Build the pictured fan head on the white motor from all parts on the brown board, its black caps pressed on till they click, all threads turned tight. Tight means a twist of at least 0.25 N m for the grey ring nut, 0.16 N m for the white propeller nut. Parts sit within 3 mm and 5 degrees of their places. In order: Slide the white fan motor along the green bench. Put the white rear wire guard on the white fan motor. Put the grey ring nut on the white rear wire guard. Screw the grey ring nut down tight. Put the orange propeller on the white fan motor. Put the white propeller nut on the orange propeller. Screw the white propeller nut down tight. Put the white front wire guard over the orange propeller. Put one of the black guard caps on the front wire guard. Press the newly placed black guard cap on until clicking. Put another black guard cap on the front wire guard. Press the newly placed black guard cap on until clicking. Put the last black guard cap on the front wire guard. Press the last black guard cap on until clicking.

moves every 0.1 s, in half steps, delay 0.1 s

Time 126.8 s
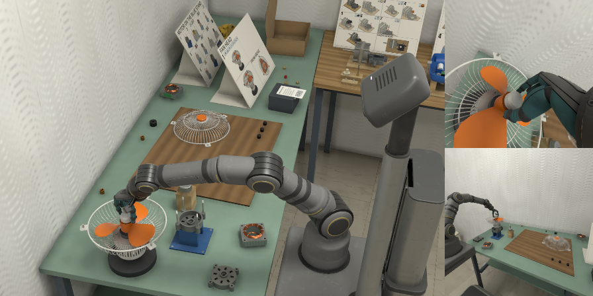C536 R428780547501600500413501550027t513512605i513566606m505536560e528713525

R500494502498378502500
R498494502498378502500
R498494502498378502500t500502500i500498500m500500501e478548596
R498496502496378503500t500505500i500495500
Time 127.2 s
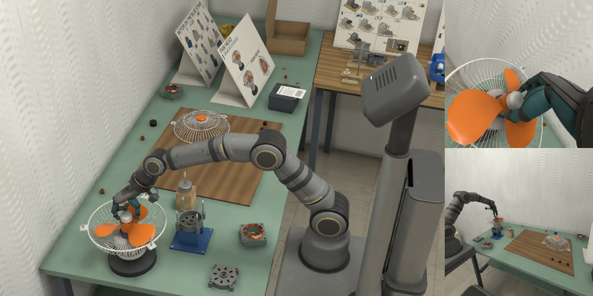C536 R428779546501600501402502480027t513512605i512566606m505537562e527716544

R498496502496378503500i500494500
R501498504496406503500t500505500i500494500
R501500506496442501500t500505500i500495500
R503500504498476500500t500503499i500496499
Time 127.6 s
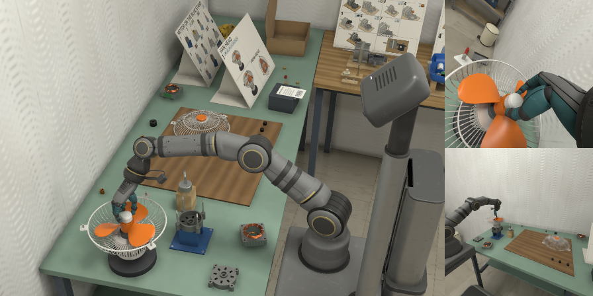C536 R428779547500600501434500425019t513517605i512561606m505536562e519730551

Rt501514497i502484496m500500498
R500498500500526500500t501525492i504473490m500500497
R500498502500564500500t502530489i505469487
R502498502500598500500t502526491i505474490m500500497
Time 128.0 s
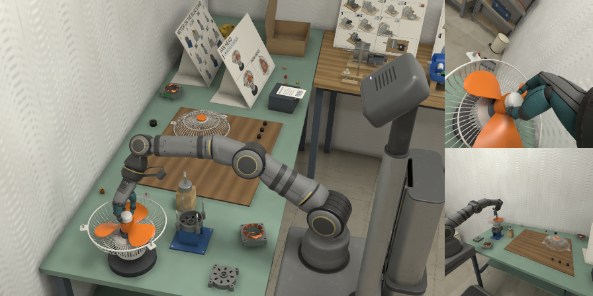C536 R428779547500600500433500426016t513519604i512558605m505536560e521727551

R504498501500614500500t503527491i505474490
R504498501500620500500i501473489m500500497
R502500502500622500500t508526491i501472489
R503500504500622500500t507523492i503475491m500500497
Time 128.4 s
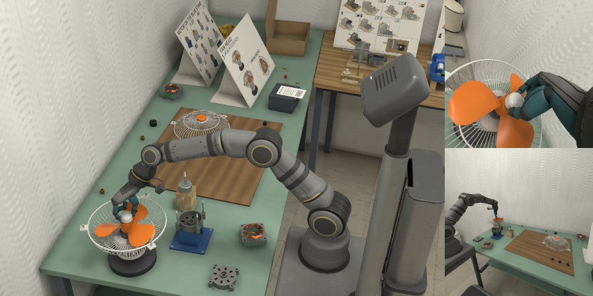C536 R428779547501600500401501483015t510520604i514559605m505536557e529713539

R502498502500622500500t506520494i502478493
R502498502500622500500t503516496i503481495m500500498
R500496500502622500500t502513497i503483496m500501498
R500496500504622499500t501511497i502485496
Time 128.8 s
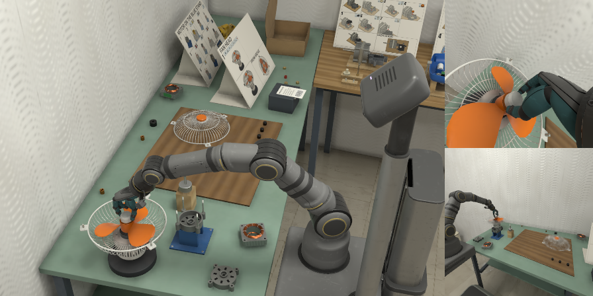C536 R428779547501600498415502553015t514520604i512559605m505537554e526715520

R500496500504622499500t501510498i502488497
R502496498504600499500t500505499i500495499
R502498498504564499500t501501500i500501500m500499501
R502498498502530500500t501500500i500502500
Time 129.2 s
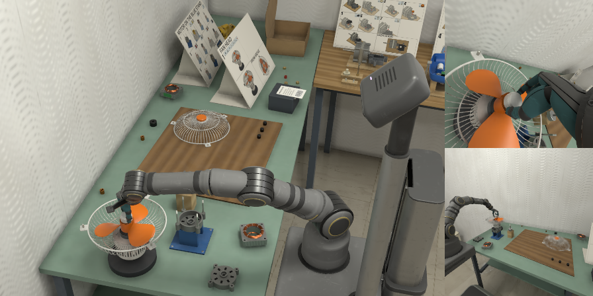C536 R428779547500600499466501594017t513518605i512559605m505537553e517729514

R502498500500512500500t501499500i500502500
Rt501498500i500502500
Rt500497500i500503500
Rt500494500i500506500m500500503
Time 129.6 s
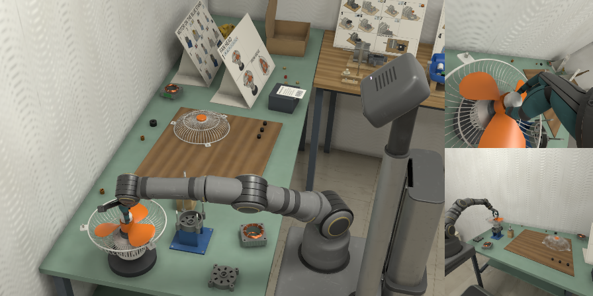C536 R428779547500600499475501597020t514517605i512562605m505536554e516730514

Rt499495500i500504500m500500505
Rm500500505
Rm500500505
R498500502500474500500
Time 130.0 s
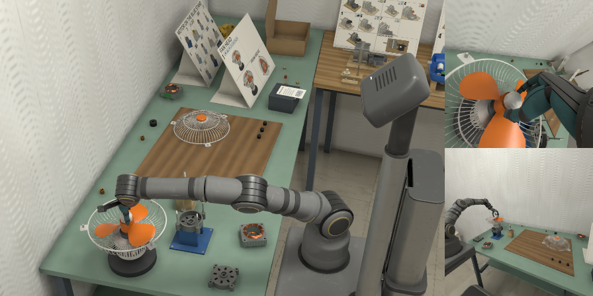C536 R428779547500600499475501597027t513512605i512566605m505536559e516730514

R498500502500436500500
R500500502500400500500
R504500501500384500500m500500501
R504500501500378502500
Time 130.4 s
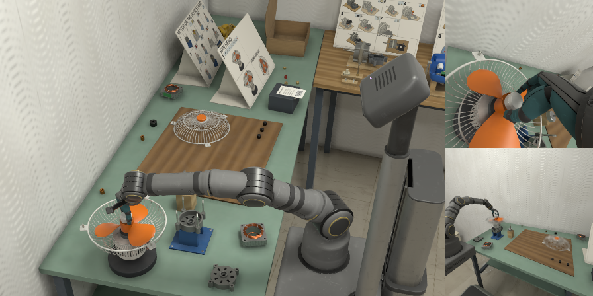C536 R428779547501600499440501580027t513512605i512566605m505536562e524719516

R502500502498378502500
R500498502498378502500
R498496502498380502500
R498494502498378502500
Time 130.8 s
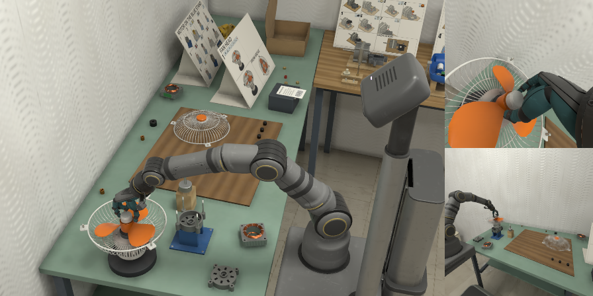C536 R429780547501600500402501519027t513512605i512566605m505536562e529712534

R498494502498378502500t500501500i501499500
R498494502496376503500t500505500i501495500
R498496502496378503500i500495500
R501498504496400501500t500505500i500495500
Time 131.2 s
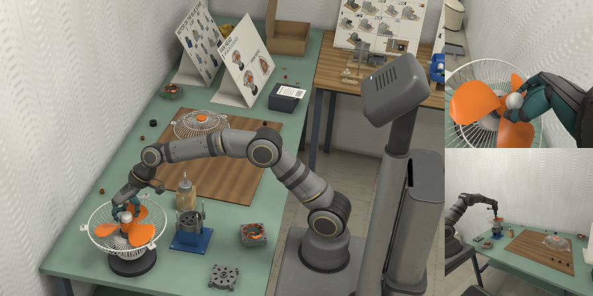C536 R428779546501600501414501449023t513514605i513564605m505536562e524722550

R503500506496436501500t500504500i500495500
R503500504498470500500i500496499
Rt500514497i501486497m500500498
R500498502500520500500t501524492i503475491m500500497
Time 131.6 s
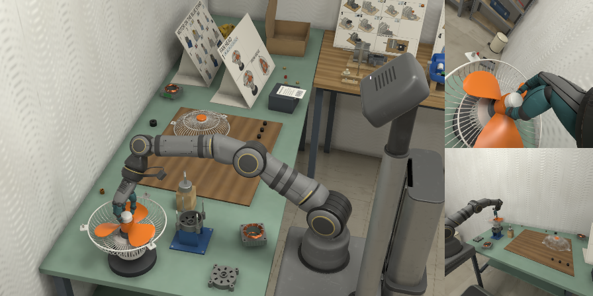C536 R428779547500600500439500421017t513518605i513560605m505536562e518732552

R500498502500558498500t503530488i505470487
R502498502500592500500t503528489i505472488m500500497e556400466
R502498502500610500500i505472489
R502498502500618500500t502526491i504474490m500500497
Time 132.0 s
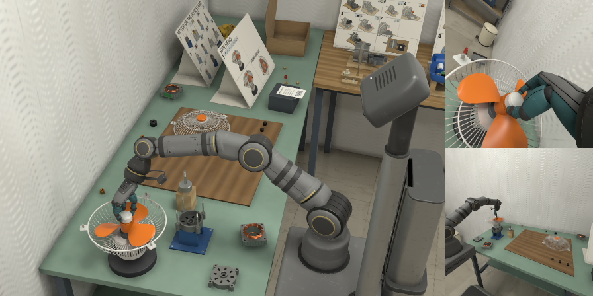C536 R428779547500600500415500447014t513520604i514558605m505536559e526719547

R502500502500622500500t503523492i502476491
R502500502500622500500t503519494i502479493m500500497
R503500504500622500500t502515496i503483495
R503498504500622500500t502512497i503485496m500500498
